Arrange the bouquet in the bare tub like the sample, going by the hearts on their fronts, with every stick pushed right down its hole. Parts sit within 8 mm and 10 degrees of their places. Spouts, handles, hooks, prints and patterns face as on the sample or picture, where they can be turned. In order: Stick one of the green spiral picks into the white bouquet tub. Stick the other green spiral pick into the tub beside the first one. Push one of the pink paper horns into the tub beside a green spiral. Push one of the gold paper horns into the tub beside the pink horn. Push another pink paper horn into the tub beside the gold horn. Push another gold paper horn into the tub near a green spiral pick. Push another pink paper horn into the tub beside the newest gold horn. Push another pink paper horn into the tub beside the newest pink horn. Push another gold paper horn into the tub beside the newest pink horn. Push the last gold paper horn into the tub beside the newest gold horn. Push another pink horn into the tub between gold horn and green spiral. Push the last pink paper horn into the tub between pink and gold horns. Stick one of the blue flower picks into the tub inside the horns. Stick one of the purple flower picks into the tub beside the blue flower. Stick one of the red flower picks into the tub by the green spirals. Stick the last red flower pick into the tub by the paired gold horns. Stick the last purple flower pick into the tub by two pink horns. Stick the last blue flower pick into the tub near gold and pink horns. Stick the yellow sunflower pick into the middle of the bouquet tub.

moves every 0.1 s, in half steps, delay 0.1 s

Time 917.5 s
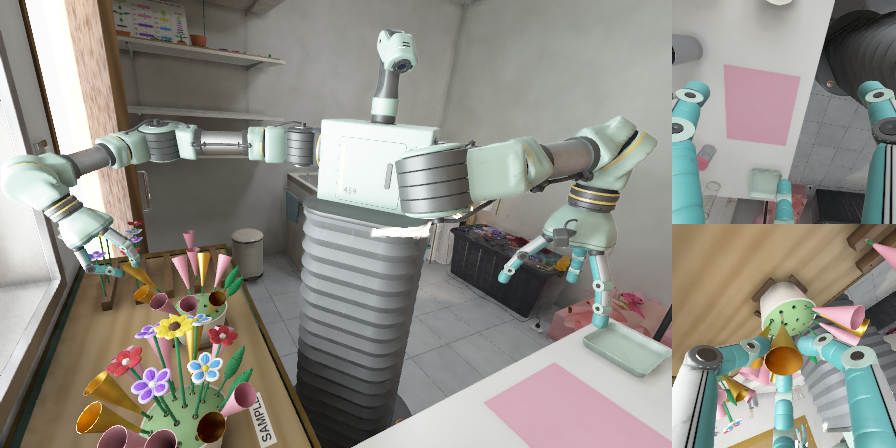C521 R389593402555582516559448562031t500477646i520512646m480511646e389530454 L601566360500600500408500539142t500582647i571459647m429459647e535520347

R510514503
R515520503500500497500
R516520504
R520524507
R523524506
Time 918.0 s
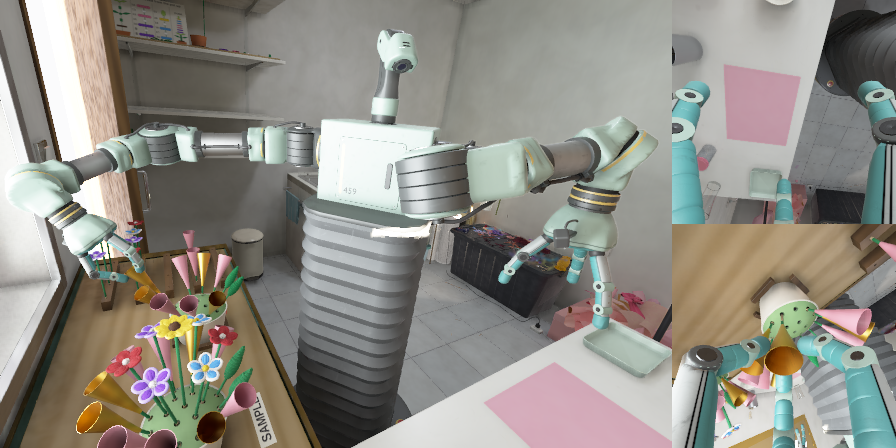C521 R391598402557581516558447562031t500477646i520512646m480511646e389533454 L601566360500600500408500539142t500582647i571459647m429459647e535520347

R518518506
Rm502498499
Rt500502500m502499499
hold
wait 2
R506498502t500500499i499500500m501500500
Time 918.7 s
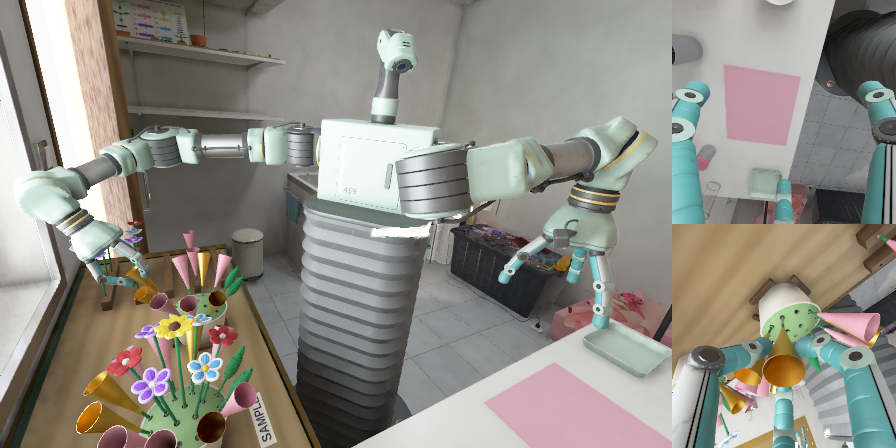C521 R393600402557581516558447562027t500478646i519511646m482511646e389534455 L601566360500600500408500539142t500582647i571459647m429459647e535520347

R506500502t500499500i501500500m499500500
Rt500497500i502501500m498501500
R500496500t500496500i503502500m497502500
R497488498t500493500i506504500m494504500
R488476496499502502500i506504501m494503501
R484466496t500496501m495503501
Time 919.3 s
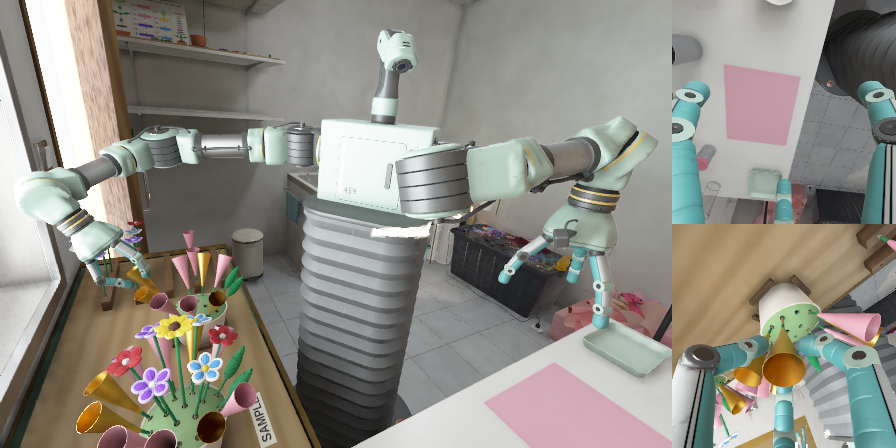C521 R392600402557581516558447562038t500472646i523513646m477513646e389534455 L601566360500600500408500539142t500582647i571459647m429459647e535520347

R479460495496502502500t500498501
R479460495496502502500
R487470498i501500500
Rm499500500
hold
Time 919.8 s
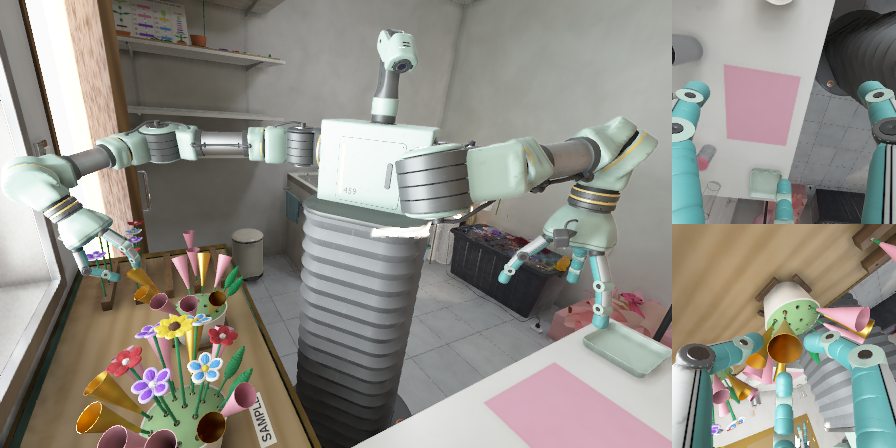C521 R388593401556582513560449562045t500469647i526515647m474515647e389531454 L601566360500600500408500539142t500582647i571459647m429459647e535520347

hold
R502500501t500505500i496498500m504498500
R500502503t500512500i489494500m511494500
Rt500512500
Rt500506500i495497500m505497500
R505498504t500504499i495497498m504497498
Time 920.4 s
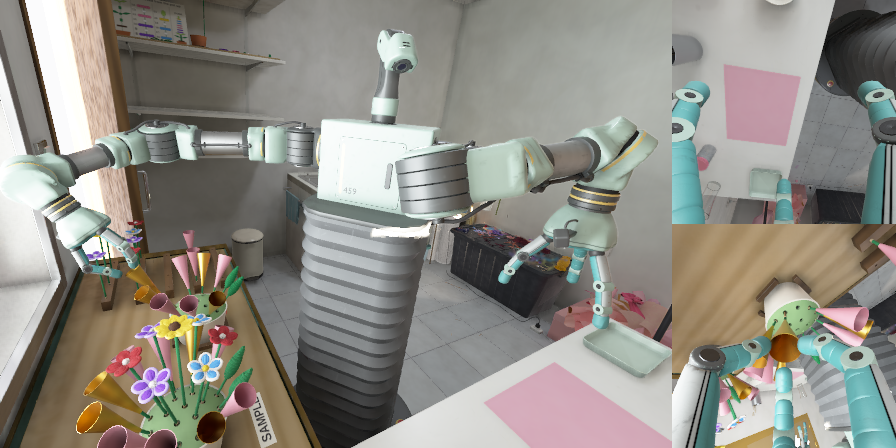C521 R388594401556582513560449562024t500481647i518510647m482510647e389531454 L601566360500600500408500539142t500582647i571459647m429459647e535520347

Rt500503500i497498500m503498500
R506498502t500503499i497498499m503498499
R506500502t500502499i497499499m503499499
R513510502t500501500i499499500m501500500
R521520505t500502499i498499499m502499499
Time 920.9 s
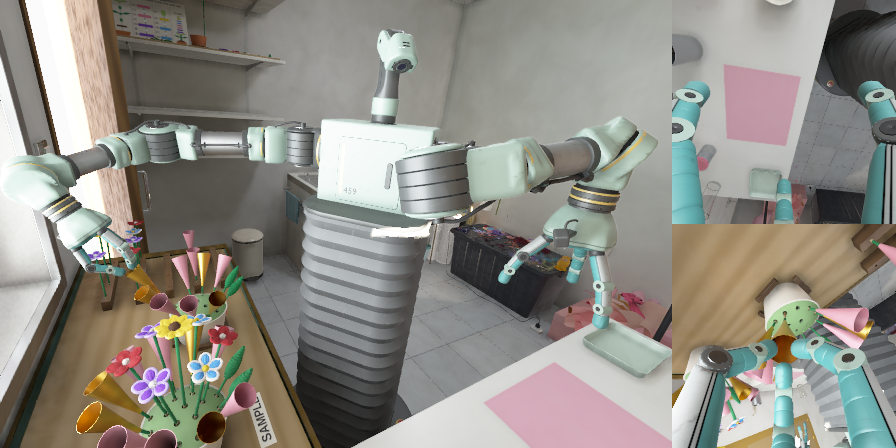C521 R388594401556582513560449562016t500485646i513508646m486508646e389531454 L601566360500600500408500539142t500582647i571459647m429459647e535520347

R531530508
R536536511i498499499
R535536510
R529528508t500498502
R520516507
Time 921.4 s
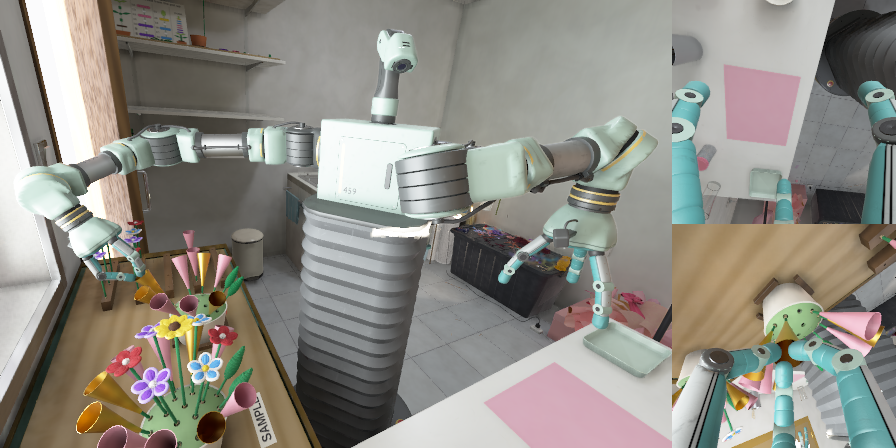C521 R393600402556582513560450562011t500488643i512507645m487507645e389534457 L601566360500600500408500539142t500582647i571459647m429459647e535520347

R511506505
R499488502
R486470499
R485468497
hold
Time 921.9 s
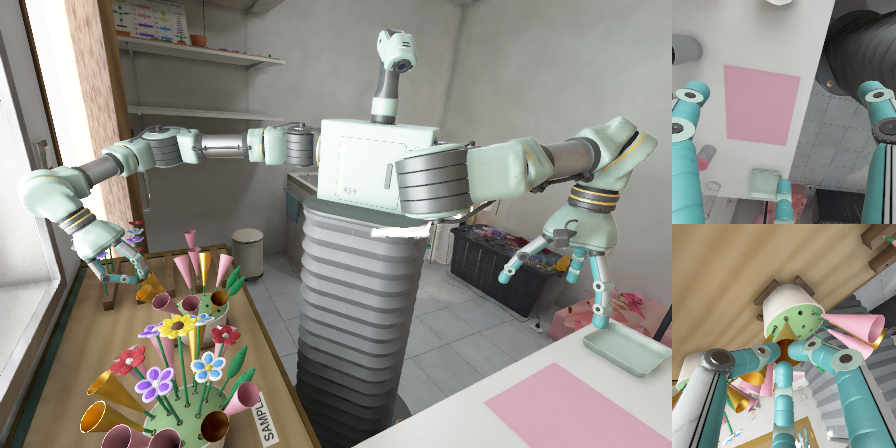C521 R392599402556582513560449562011t500487645i511507645m488507645e389533456 L601566360500600500408500539142t500582647i571459647m429459647e535521347

Rt500498501i502501502m499501502
Rt500501500i499500500m500500501
Rm501499500
R503494502500500503500t500494501i505503501m495502501
R508490503497500510500t500484501i513507501m488507501
R515482503495500524500t500483501i515508501m486508501
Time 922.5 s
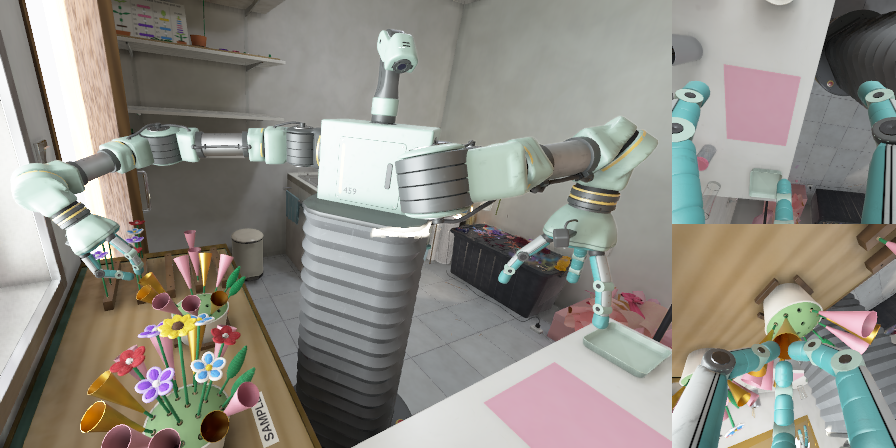C521 R391597402555582513560449562018t500483646i514508646m485508646e389532457 L601566360500600500408500539142t500582647i571459647m429459647e535520347

R534472505490500535500
R554464507490500542500
R571456511487500545500
R580456516489500546500
R584460521487500545500
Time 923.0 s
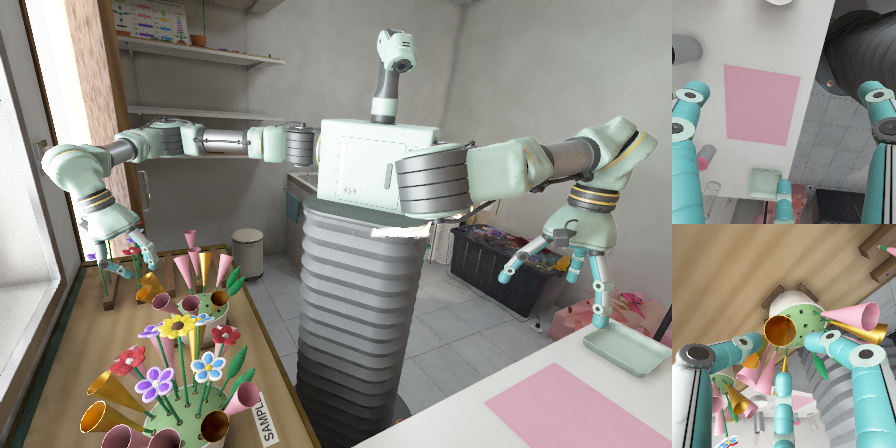C521 R399592403531595508571472565046t500469647i527515646m473515647e388528470 L601566360500600500408500539142t500582647i571459647m429459647e535520347

R586468525488500543500
R577482526490500537500
R567494524492500531500
R543500516
R523500509
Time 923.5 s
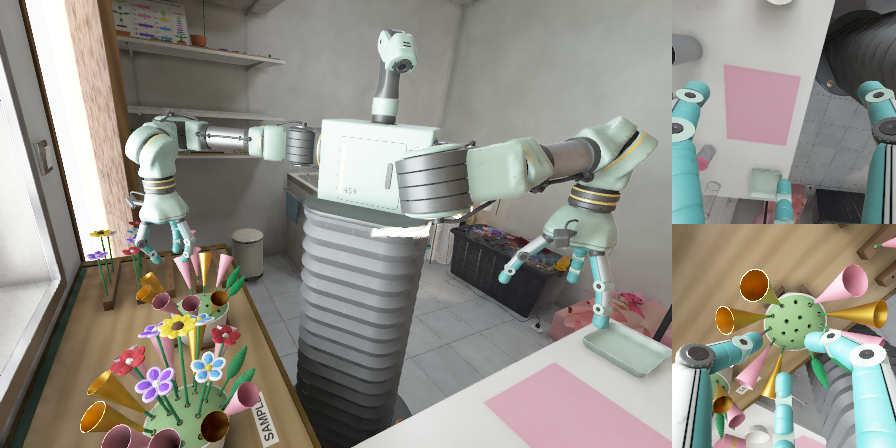C521 R415588407500600500575500566047t500469647i527515647m473516647e388527472 L601566360500600500408500539142t500582647i571459647m429459647e535521347

hold
R503498502500500500500
hold
hold
B499499499
B493494494
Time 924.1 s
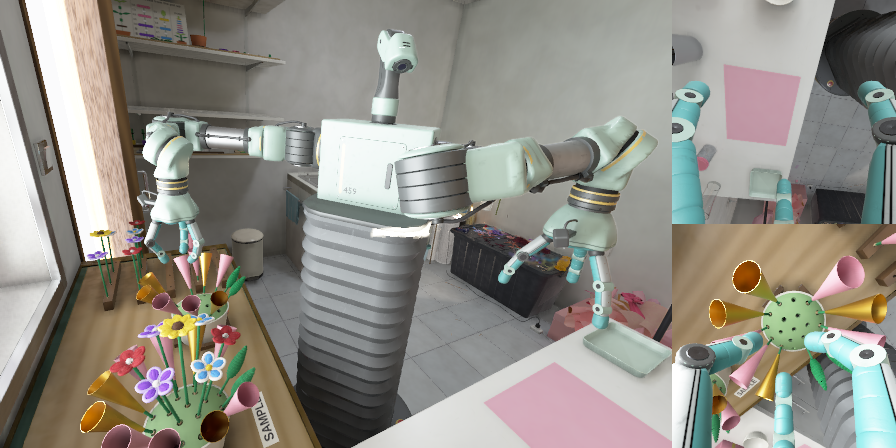C521 R416588408500600500575500566047t500469647i527515647m473516647e388527473 L601566360500600500408500539142t500582647i571459647m429459647e535521347

B482485484
R500496507 B470475473
B460467465
B456463461
B457464463
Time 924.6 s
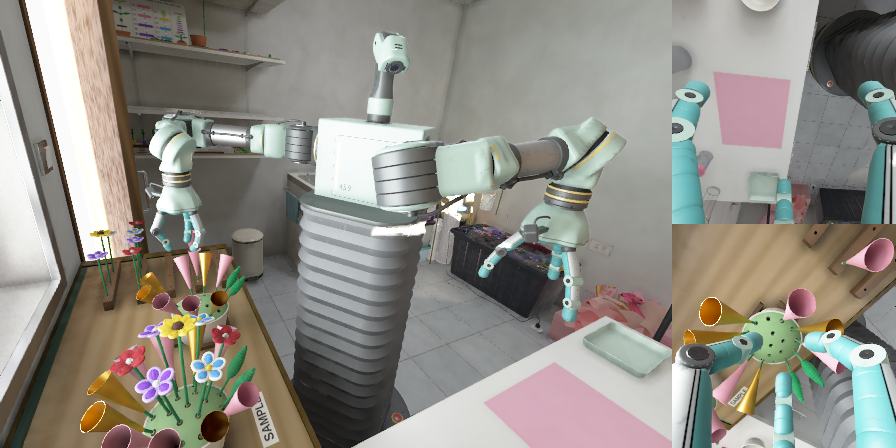C521 R406588438500600500581500559047t500469647i527515647m473516647e385527506 L587566373500600500412500547142t500582647i571459647m429459647e519520366

B465471469
B477481479
B491492490
hold
hold
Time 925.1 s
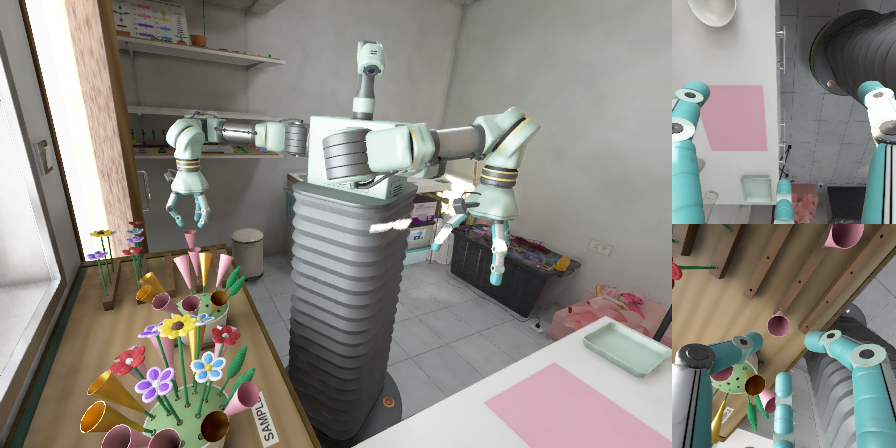C521 R401587460500600499585500553047t500469647i527515647m473516647e384527525 L577566384500600500415500553142t500582647i571459647m429459647e510521380

hold
hold
hold
hold
hold
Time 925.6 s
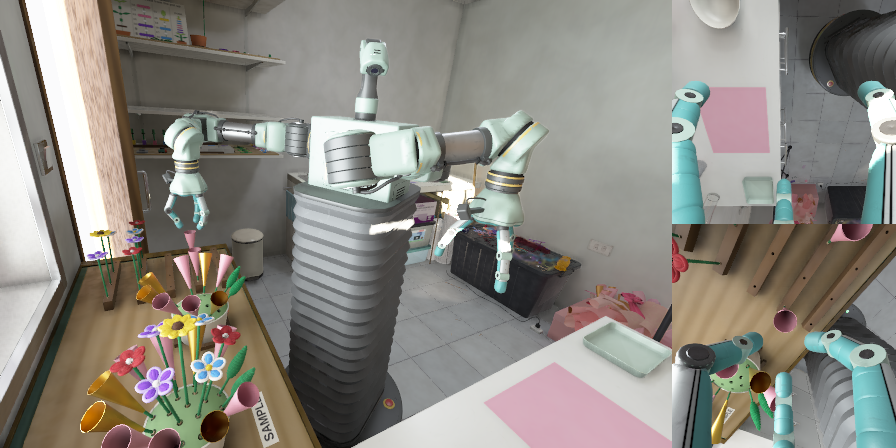C521 R401588459500600499585500553047t500469647i527515647m473516647e384527527 L577566383500600500415500552142t500582647i571459647m429459647e510520380

hold
hold
hold
hold
R504512505
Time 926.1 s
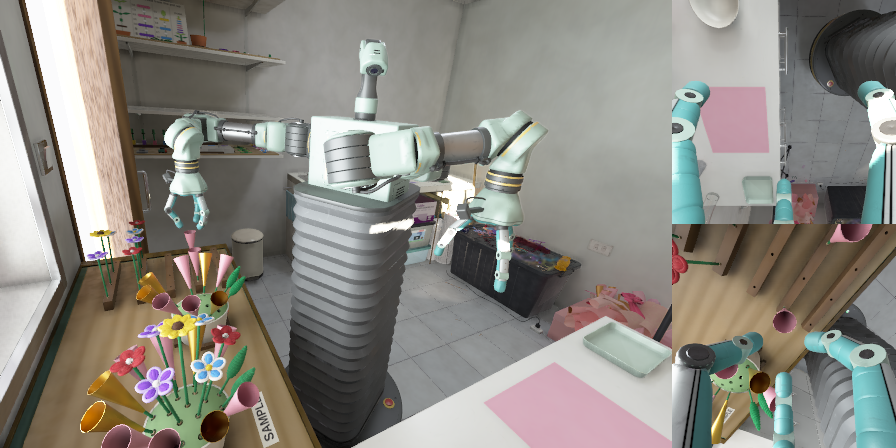C521 R401588458500600500585500553047t500469647i527515647m473516647e384527526 L577567382500600500415500552142t500582647i571459647m429459647e509521380

R503530502
R504556501
R504572501
R504570501
R503554502
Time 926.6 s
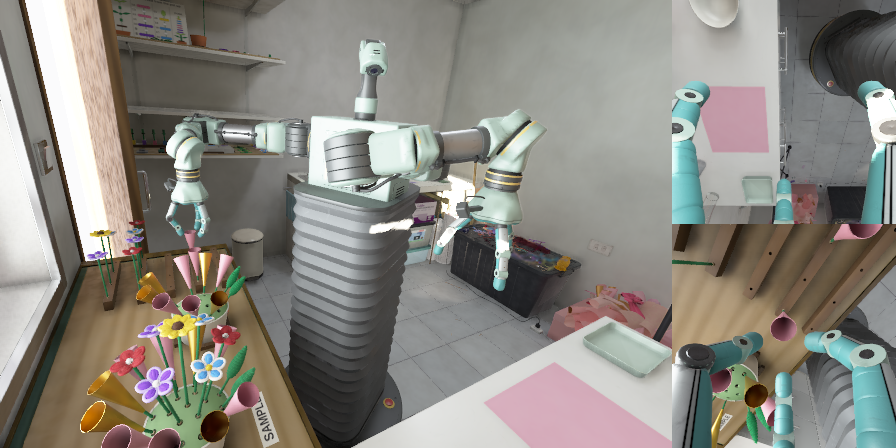C521 R402598458500600500585500553047t500469647i527515647m473516647e384531526 L577566382500600500415500552142t500582647i571459647m429459647e509521380

R503530502
hold
hold
hold
hold
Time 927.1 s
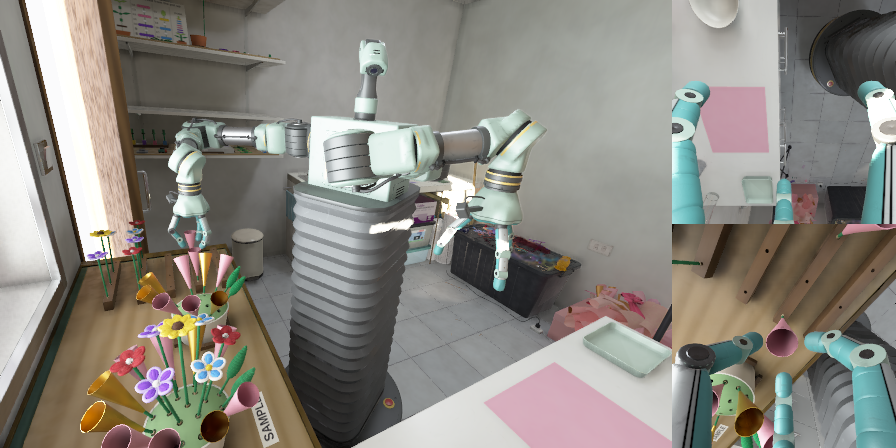C521 R402603458500600500585500553047t500469647i527515647m473516647e384533526 L577566382500600500415500552142t500582647i571459647m429459647e509521380

R501512498
R501528498
R502538497
R502536497
R501524498
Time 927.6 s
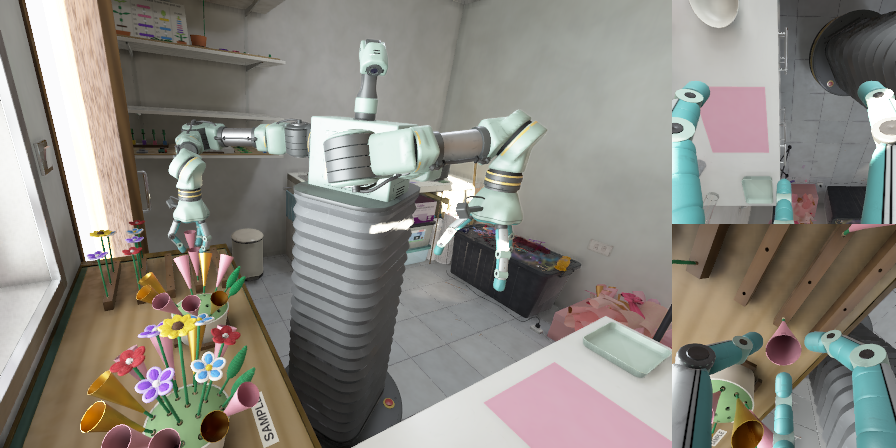C521 R401609458500600500585500553047t500469647i527515647m473516647e384535524 L577566382500600500415500552142t500582647i571459647m429459647e509521380

hold
hold
hold
Rt500505500i496498500m504498500
Rt500506500m505497500
Rt500506500i496498500m505497500
